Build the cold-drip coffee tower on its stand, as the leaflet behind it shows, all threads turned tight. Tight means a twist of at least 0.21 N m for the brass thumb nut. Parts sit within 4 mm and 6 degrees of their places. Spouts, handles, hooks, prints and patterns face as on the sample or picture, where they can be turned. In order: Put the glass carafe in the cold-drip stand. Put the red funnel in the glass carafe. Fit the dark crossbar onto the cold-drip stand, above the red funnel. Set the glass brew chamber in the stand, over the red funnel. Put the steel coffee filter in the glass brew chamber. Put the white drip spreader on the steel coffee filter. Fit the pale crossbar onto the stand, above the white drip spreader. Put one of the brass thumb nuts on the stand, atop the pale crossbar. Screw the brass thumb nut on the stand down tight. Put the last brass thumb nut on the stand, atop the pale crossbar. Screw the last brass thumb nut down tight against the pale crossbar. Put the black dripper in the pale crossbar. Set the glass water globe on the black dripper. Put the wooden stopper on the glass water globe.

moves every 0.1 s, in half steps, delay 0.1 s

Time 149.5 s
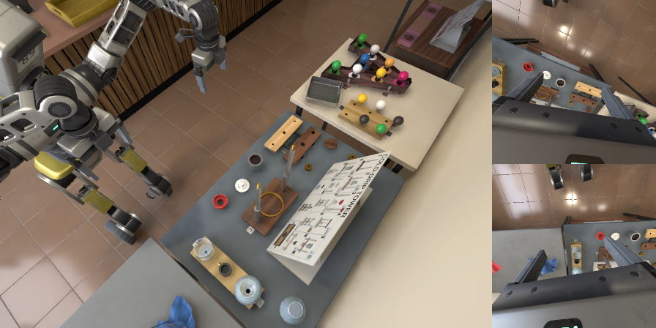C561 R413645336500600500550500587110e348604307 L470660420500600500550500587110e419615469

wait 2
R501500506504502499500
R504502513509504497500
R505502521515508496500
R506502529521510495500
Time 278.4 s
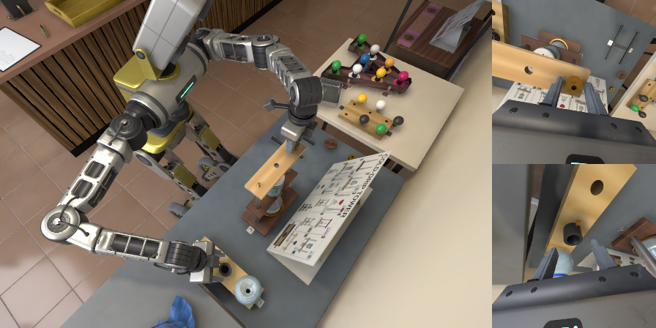C561 R475730284542591499503500600063e384664300 L532668360500600500550500587042e513638425

L500500500500386500500e498494502
L500500500500386500500
L500500500500386500500
L500500500500386500500
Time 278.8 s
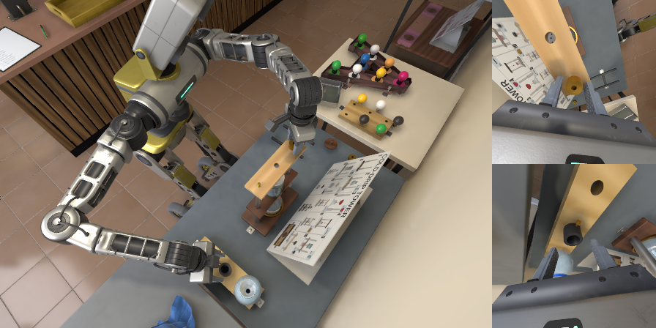C561 R475730284542591499503500600063e384664300 L531668359500600500469500595042e513637425

L500500500500386500500
L500500500500386500500e498494502
L500500500500386500500
L500498500500394500480
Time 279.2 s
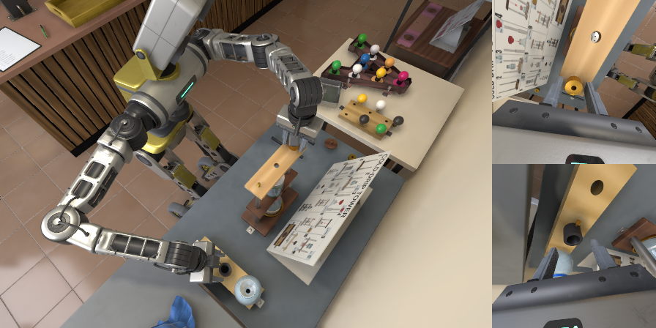C561 R475730284542591499503500600063e384664300 L532668360500600500409500541042e513637425

L500500500500438500500
L500500500500492500500
L500502500500548500500
L500502500500588500492
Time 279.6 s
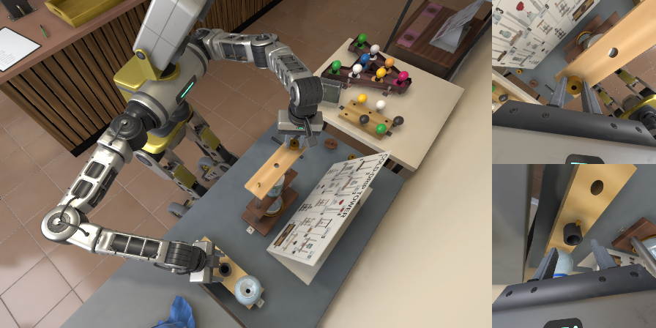C561 R475730284542591499503500600063e383665300 L532668360500600500401500512028e513637425

L500502500500606500500e500496502
L500502500500610500500
L500502500500610500500
L500502500500610500500
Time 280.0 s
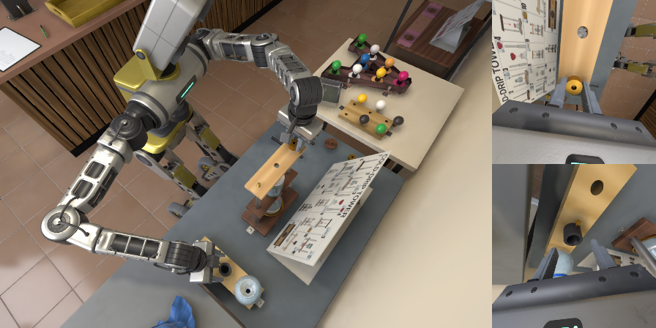C561 R475730284542591499503500600063e383665300 L531668360500600500444500583028e513637425

L500502500500610500500
L500502500500610500500
L500502500500610500500
L500500500500500500500
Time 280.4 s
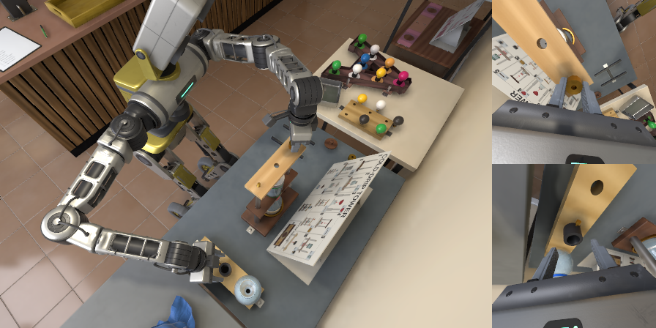C561 R475730284542591499503500600063e383665300 L532668360500600500508500600029e513638425

L500500500500456500490
L500500500500476500490
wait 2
L500500500500504500500
L500500500500512500500
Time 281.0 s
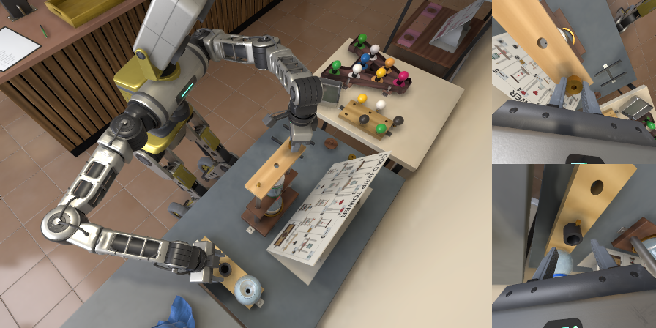C561 R475730284542591499503500600063e383665300 L532668360500600500498500600028e513639425

L500500500500522500500
L500500500500528500500
L498500500500526500500
hold
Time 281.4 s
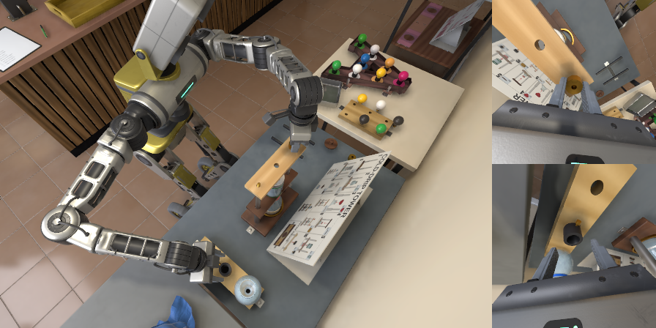C561 R475730284542591499503500600063e383665300 L532668360500600500507500600029e513639425

L498500500500510500500
hold
hold
L500500500500506500515
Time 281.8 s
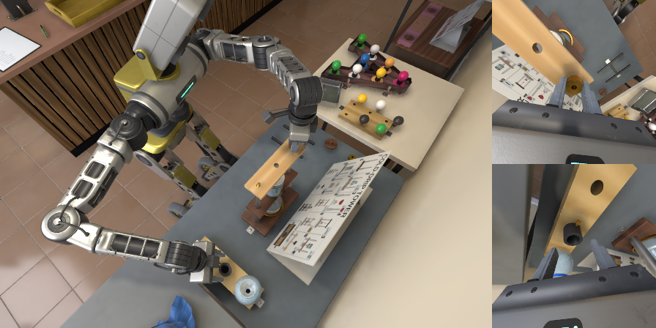C561 R475730284542591499503500600063e383665300 L532668360500600500512500599029e513639425

hold
hold
hold
L500494500
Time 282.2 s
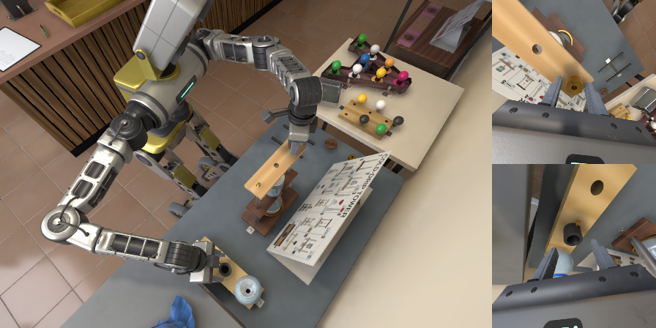C561 R475730284542591499503500600063e383665300 L532668359500600500515500599044e513639425

L500480500
L508468513500500498500
L525458534499502492500e511470532
L545464560498502488500e532466568
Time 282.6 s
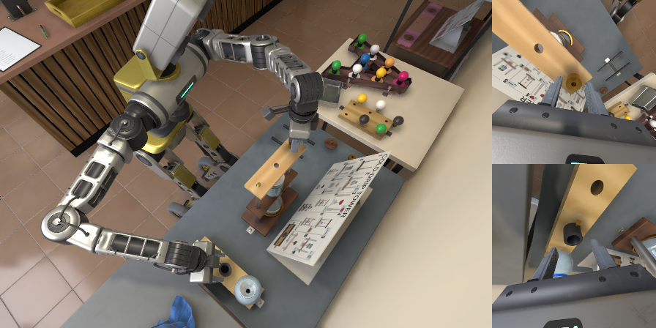C561 R475730284542591499503500600063e383664300 L533664361502600500515500599044e513635427

L559484578496502485500e546474592
L565512585497504483503e554498604
L568538582497504481500e552516603
L565556573497504479500e543526598
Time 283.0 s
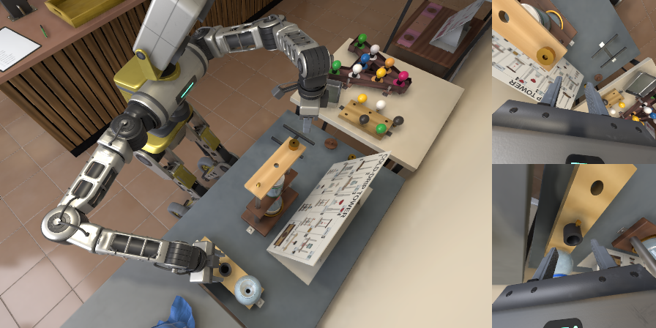C561 R475730284542591499503500600063e383664300 L545662377514599497518500598047e524634448

L564568569497506479500
L561574562495506481500
L562578558495504481500
L561580550497504481503
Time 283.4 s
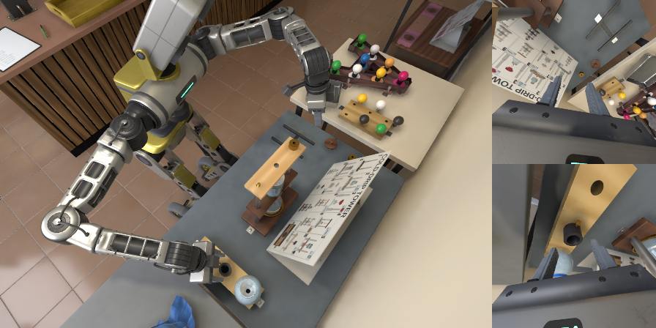C561 R475730284542591499503500600063e383665300 L557675390526596494521500598047e529640462

L562584542497504481500
L565586535495504481500
L569588527495506481500e504540539
L568588517495506481500
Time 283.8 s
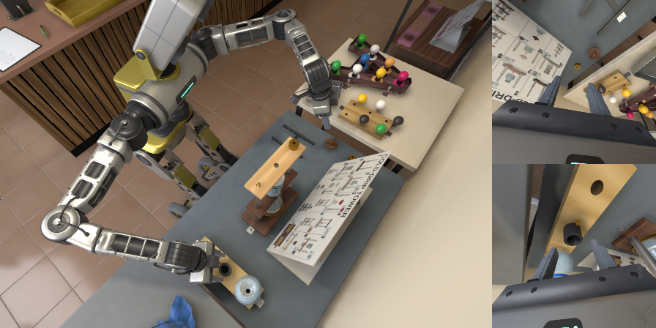C561 R475730284542591499503500600063e383665300 L571693400539591490524500597050e532650475

L570588507495504481500
L571590499495504481500
L570590493493504479500
L569590489494504477500
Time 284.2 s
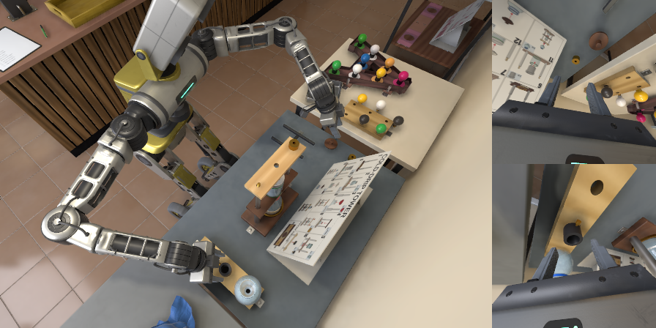C561 R475730284542591499503500600063e383665300 L587714402553584485528500596050e533662477

L567590486494506477500e500550476
L561588485493506481500e499548467
L553582486494504485500
L540568488496502489500
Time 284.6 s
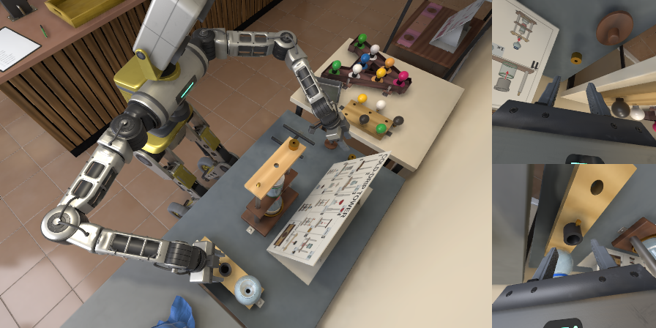C561 R475730284542591499503500600063e383665300 L601733400564574479532500595050e533673471

L528546492497500493500
L515524494
L505510497498500498500
hold
